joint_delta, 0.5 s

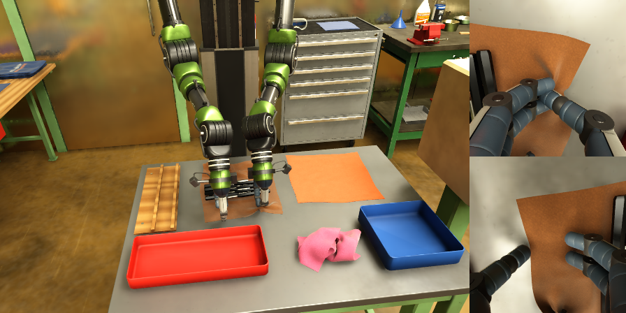R joints -23 26 48 -14 -39 -157, 617 -6 871, -5 -1 -100, -99 -15 6, 37, tips 0 -27 145, 12 27 146, -12 26 146. L joints -15 14 66 -20 -47 -147, 587 112 872, -4 0 -100, 99 15 -4, 0, tips 0 -1 143, 12 -1 146, -12 -1 146. Torso joints 806. Base. Camera 1395 76 1560, -84 -4 -54, -3 100 -4

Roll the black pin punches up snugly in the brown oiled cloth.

R500506480496513505495t500504499i500497499m500497499 L500501498500500500501t500479486i500519489m500518490 B500500500
